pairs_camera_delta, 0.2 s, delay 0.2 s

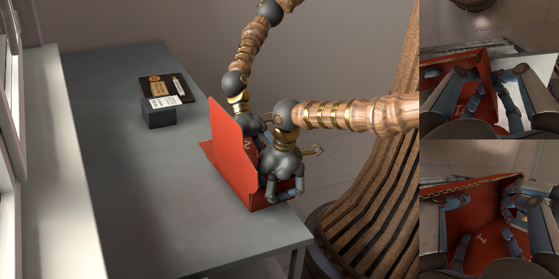R 143 93 1338, 23 96 -14, -48 -1 -88, 107, tips 0 -67 179, 53 0 179, 0 60 179, -89 3 179. L 197 162 1282, -2 80 60, 85 33 -41, 11, tips 0 17 171, 14 -2 170, -3 -14 170, -18 5 172. Base. Camera 1675, 0 -83 -56

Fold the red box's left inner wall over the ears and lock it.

R: position x=+10 y=+29 z=-4 rotation rx=-4.3 ry=+1.2 rz=-2.2 grip=-16 thumb thumb_x=+0 thumb_y=+8 thumb_z=+0 index index_x=-8 index_y=+0 index_z=+0 middle middle_x=+0 middle_y=-9 middle_z=+0 ring ring_x=-5 ring_y=-3 ring_z=+0 | L: position x=+0 y=-1 z=+1 rotation rx=+0.6 ry=+0.5 rz=+0.4 grip=-11 thumb thumb_x=+1 thumb_y=-4 thumb_z=-2 index index_x=-10 index_y=+17 index_z=-8 middle middle_x=-9 middle_y=+10 middle_z=-7 ring ring_x=+17 ring_y=-21 ring_z=-12 | base forward=+0 left=+0 turn_left=+0.0
